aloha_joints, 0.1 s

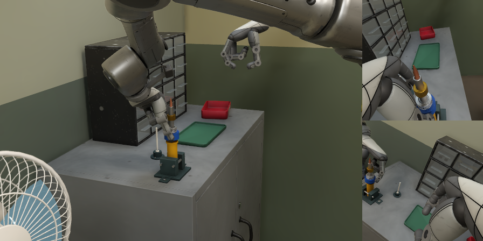R joints 72 67 -53 125 -104 67 -120, 497 -92 1137, -9 23 -97, 93 37 0, 15, tips 16 28 122, 17 73 124, 6 47 80, -11 44 71. L joints 96 69 -110 113 137 -25 -20, 555 171 1012, -32 -23 -92, -59 81 0, 21, tips 14 -24 134, 17 -75 136, 7 -48 68, -12 -47 60. Torso joints 779. Base. Camera -66 1000 1364, 55 -78 -30, -82 -57 -2
[1.683, 1.208, -1.914, 1.980, 2.394, -0.441, -0.343, 0.21, 0.014, -0.024, 0.134, 0.017, -0.075, 0.136, 0.007, -0.048, 0.068, -0.012, -0.047, 0.060, 1.259, 1.167, -0.929, 2.179, -1.822, 1.161, -2.096, 0.15, 0.016, 0.028, 0.122, 0.017, 0.073, 0.124, 0.006, 0.047, 0.080, -0.011, 0.044, 0.071, 0.779, 0.000, 0.000, 0.000]

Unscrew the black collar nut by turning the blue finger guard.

[1.567, 1.157, -1.728, 1.834, 2.470, -0.731, -0.600, 0.20, 0.015, -0.025, 0.133, 0.018, -0.075, 0.135, 0.007, -0.048, 0.068, -0.011, -0.046, 0.060, 1.258, 1.167, -0.930, 2.178, -1.821, 1.159, -2.099, 0.15, 0.016, 0.028, 0.122, 0.017, 0.074, 0.124, 0.006, 0.047, 0.080, -0.011, 0.044, 0.071, 0.779, 0.000, 0.000, -0.001]
